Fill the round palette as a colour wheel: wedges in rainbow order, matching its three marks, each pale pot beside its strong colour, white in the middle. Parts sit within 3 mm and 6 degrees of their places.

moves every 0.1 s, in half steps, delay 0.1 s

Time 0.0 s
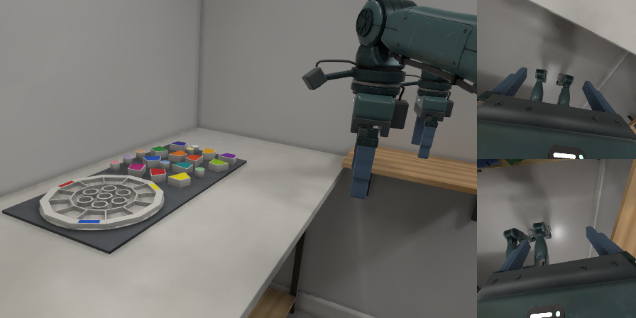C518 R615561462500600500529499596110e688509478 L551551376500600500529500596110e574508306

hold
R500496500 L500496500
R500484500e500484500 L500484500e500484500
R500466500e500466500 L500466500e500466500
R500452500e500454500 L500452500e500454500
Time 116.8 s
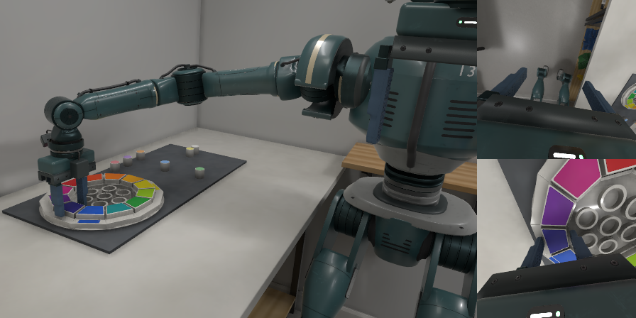C518 R416602439500600500544500590051e476536483 L554526333500600500414500552110e627483338

R500462526500500500497
R501464550500500500494
R503474587
R503486615500500500496
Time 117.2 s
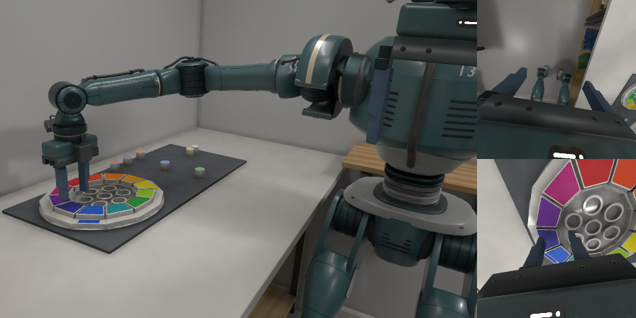C518 R416594446500600499544501590045e477532488 L554526333500600500414500552110e627483338

R505496632
R505500635500500497497
R505502635e529450544
R504502636e527464537
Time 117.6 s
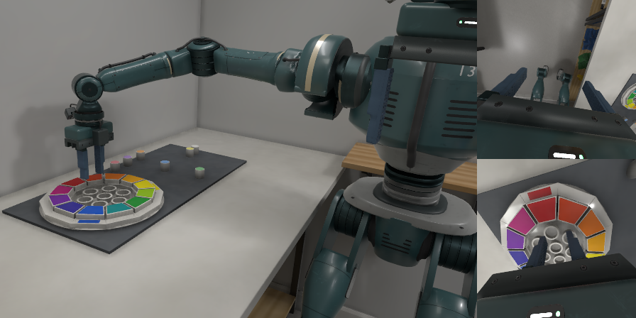C518 R417593473500600499544500590038e483519501 L554526333500600500414500552110e627483338

R503502635e523472529
R502502632
R503508622
R502514604
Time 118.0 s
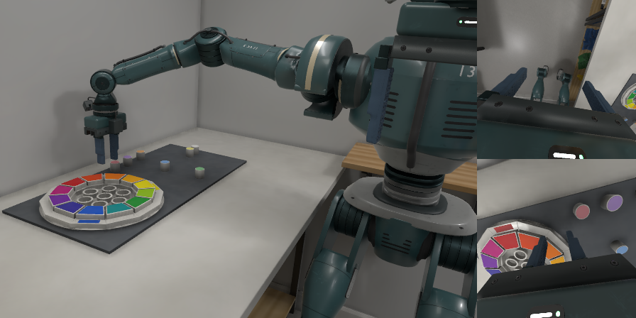C518 R418593501500600499544501590038e487513507 L554526333500600500414500552110e627483338

R501518570
R501520537
R501516511
R500510503
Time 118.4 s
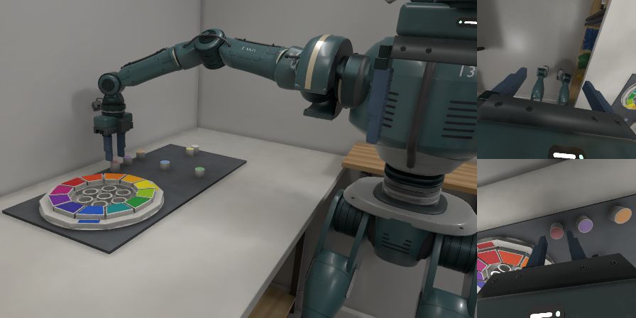C518 R418596514500600499544501590038e487514507 L554526333500600500414500552110e627483338

R500504500
hold
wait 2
R497514500
R496526502503500500500
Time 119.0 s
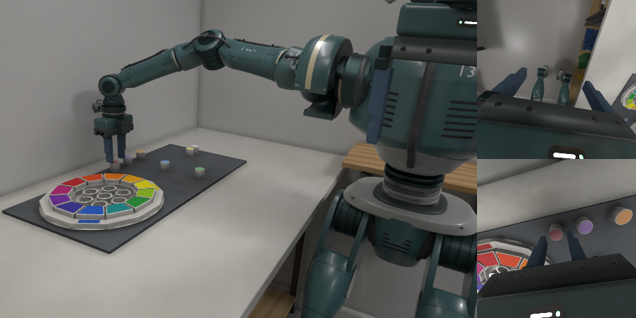C518 R418597514500600499544500590038e487515507 L554526333500600500414500552110e627483338

R496528502
R499520502502500501462
hold
hold
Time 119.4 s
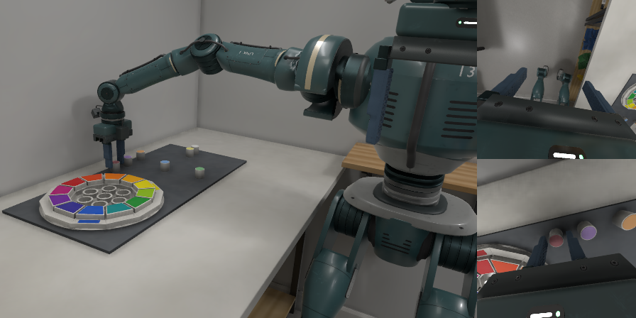C518 R417602515500600501544499590033e486517505 L554526333500600500414500552110e627483338

hold
hold
R500480500
R500462497
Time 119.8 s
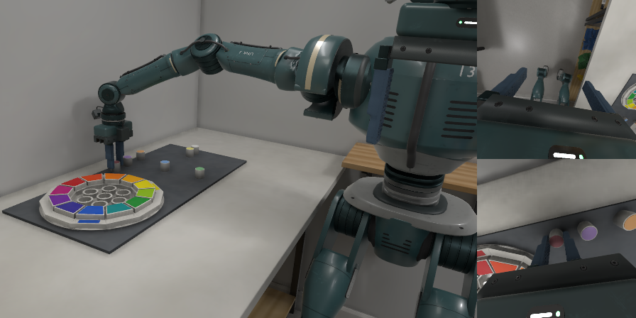C518 R418602514500600501543499590026e486517505 L554526333500600500414500552110e627483338

R500452484501500498500
R500454464
R499466433505500497500
R498480406508500496500
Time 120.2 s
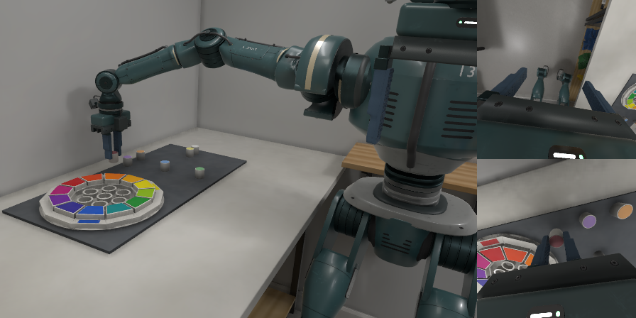C518 R418593510500600502544498590026e488513507 L554526333500600500414500552110e627483338

R498492384511498496500
R497498378511500496500
R499500376509500495500
R496504382508500496500
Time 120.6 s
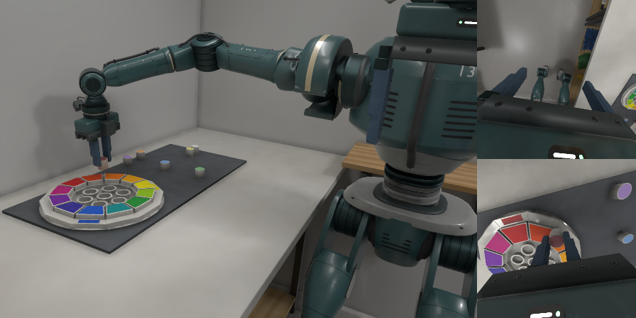C518 R417591486504599509543490589026e485516504 L554526333500600500414500552110e627483338

R496512402508500496500
R499520428507500498500
R500522459
R501518483
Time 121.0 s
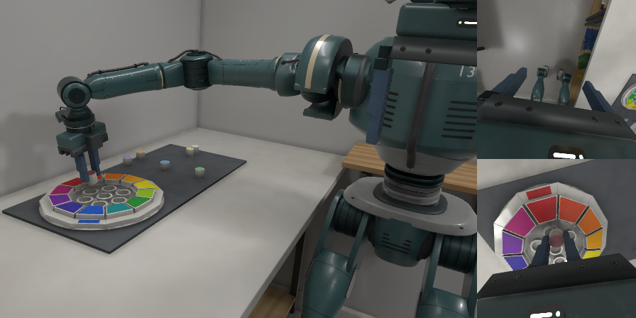C518 R417594467507599515543484589026e479527494 L554526333500600500414500552110e627483338

R500514497
R500510500
hold
hold
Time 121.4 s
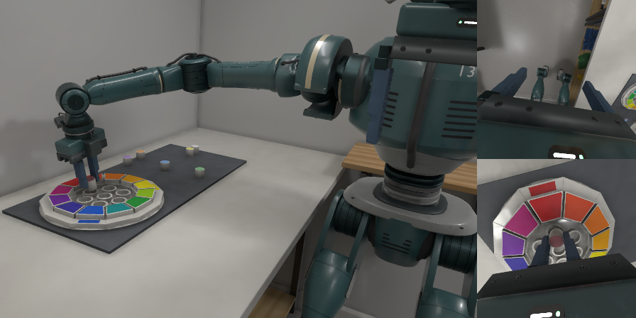C518 R417597466507599515543484589026e478529492 L554526333500600500414500552110e627483338

hold
R500506500
R500512500
R500512497498500499500
R498506496494500501500
